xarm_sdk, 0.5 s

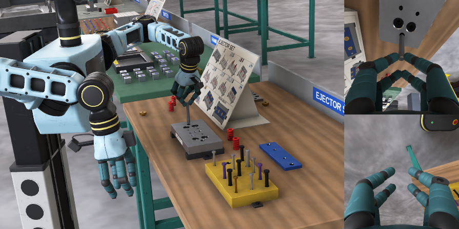R 270 -451 1020, 14 0 -99, 0 100 0, 22, tips 19 -19 131, 19 19 131, -19 19 131, -19 -20 131. L 335 314 959, -20 29 -94, -81 -58 -1, 6, tips 19 11 130, 19 -12 130, -19 -6 128, -19 6 128. Base. Camera 521 -1387 1521, -13 93 -34, 99 11 -8
right.set_servo_cartesian([270.4, -451.0, 1020.1, 179.8, 7.8, 180.0])
right.set_gripper_position(171)
right.move_thumb(18.6, -19.2, 131.2)
right.move_index(18.6, 19.5, 131.3)
right.move_middle(-18.6, 19.5, 131.3)
right.move_ring(-18.6, -19.5, 131.3)
left.set_servo_cartesian([335.1, 314.0, 958.8, -179.5, 20.3, -54.2])
left.set_gripper_position(47)
left.move_thumb(18.6, 10.5, 130.3)
left.move_index(18.6, -11.9, 130.4)
left.move_middle(-18.6, -5.9, 128.1)
left.move_ring(-18.6, 5.8, 128.1)
base.move(0.0, 0.0, 0.0)

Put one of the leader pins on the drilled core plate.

right.set_servo_cartesian([270.2, -450.8, 1020.2, 179.7, 7.8, 180.0])
right.move_thumb(18.6, -18.7, 131.2)
right.move_index(18.6, 19.2, 131.4)
right.move_middle(-18.6, 19.2, 131.4)
right.move_ring(-18.6, -19.9, 131.4)
left.set_servo_cartesian([335.1, 313.7, 952.1, -179.3, 20.3, -54.2])
left.set_gripper_position(0)
left.move_thumb(18.6, 0.7, 126.3)
left.move_index(18.6, 2.8, 123.5)
left.move_middle(-18.6, 2.3, 124.5)
left.move_ring(-18.6, -2.8, 124.1)
